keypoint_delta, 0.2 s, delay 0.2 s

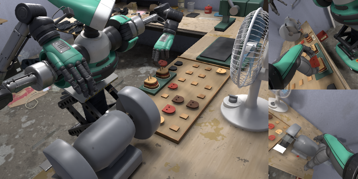R -196 346 557, -1 100 0, 79 1 -62, 96, tips 15 -12 123, 21 106 124, 4 106 125, -13 107 122, -28 104 102. L 71 535 987, -1 100 -1, 62 2 78, 42, tips 15 -15 124, 23 -72 126, 6 -73 125, -10 -42 56, -22 -42 51. Base. Camera 637, -6 57 82, 99 11 0

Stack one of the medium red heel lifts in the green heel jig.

R501500499 L500528499491500489509500511t501485497i499507499m500508498r500500500l500500500 B500500500
